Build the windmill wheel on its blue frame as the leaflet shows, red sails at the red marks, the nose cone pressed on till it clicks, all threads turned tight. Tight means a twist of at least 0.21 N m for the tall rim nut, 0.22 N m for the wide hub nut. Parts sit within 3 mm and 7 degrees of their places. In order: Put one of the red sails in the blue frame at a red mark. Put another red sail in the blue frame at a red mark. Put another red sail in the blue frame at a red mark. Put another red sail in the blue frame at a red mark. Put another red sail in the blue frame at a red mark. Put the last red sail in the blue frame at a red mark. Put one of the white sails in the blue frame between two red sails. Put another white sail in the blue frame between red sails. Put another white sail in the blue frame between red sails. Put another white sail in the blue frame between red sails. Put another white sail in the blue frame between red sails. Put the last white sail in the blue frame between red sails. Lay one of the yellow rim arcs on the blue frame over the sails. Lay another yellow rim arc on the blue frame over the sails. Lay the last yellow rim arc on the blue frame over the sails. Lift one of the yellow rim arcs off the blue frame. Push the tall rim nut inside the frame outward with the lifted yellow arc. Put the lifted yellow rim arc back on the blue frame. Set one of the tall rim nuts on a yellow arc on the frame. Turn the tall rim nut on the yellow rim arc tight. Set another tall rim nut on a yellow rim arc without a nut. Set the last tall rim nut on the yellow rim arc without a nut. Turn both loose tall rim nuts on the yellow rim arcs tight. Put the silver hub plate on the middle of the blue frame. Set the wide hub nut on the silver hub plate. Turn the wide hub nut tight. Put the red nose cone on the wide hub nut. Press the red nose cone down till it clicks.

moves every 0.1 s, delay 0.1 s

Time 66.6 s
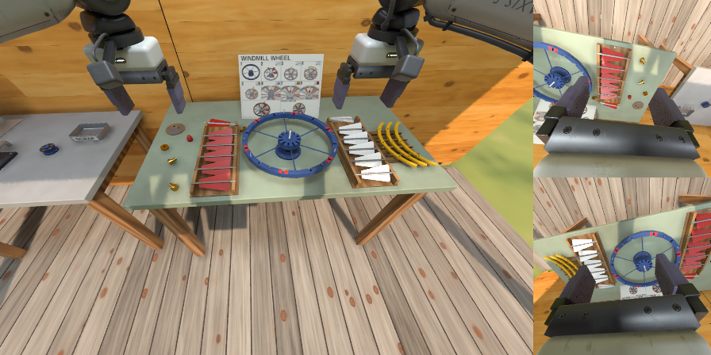C552 R551552339500600500400500494094e597520273 L445552333500600500400500494094e405520263 E497552

hold
R505501502500505500500
R512504506500512500500
R522507512500524500500
R532511518500535500500
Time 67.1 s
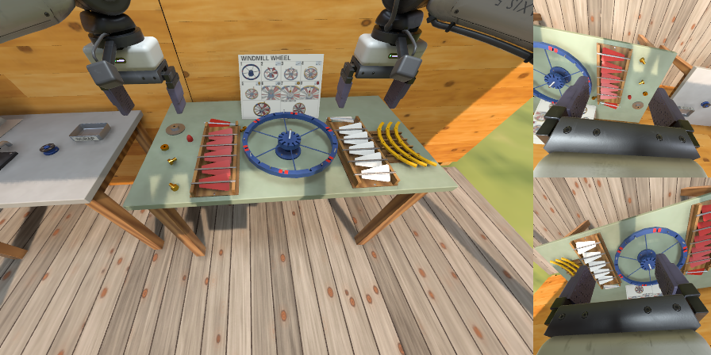C552 R555554341500600500401500511094e598521273 L445552333500600500400500494094e405520263 E497552

R534511518500536500500
R526509514500528500500e502503501
R514505508500516500500
hold
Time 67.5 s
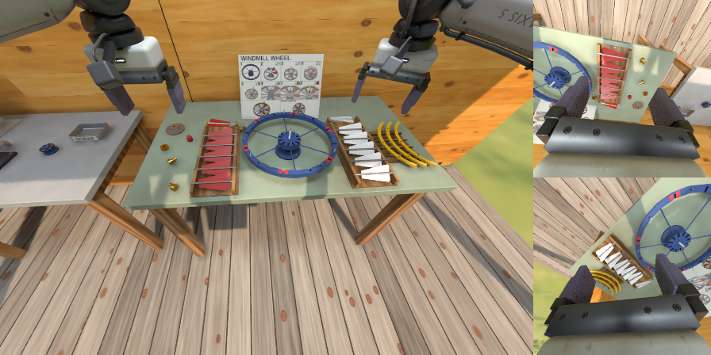C552 R566557347500600500412500548094e600523274 L445552333500600500400500494094e405520263 E497552

R501500501
R500500500500500499500
hold
hold
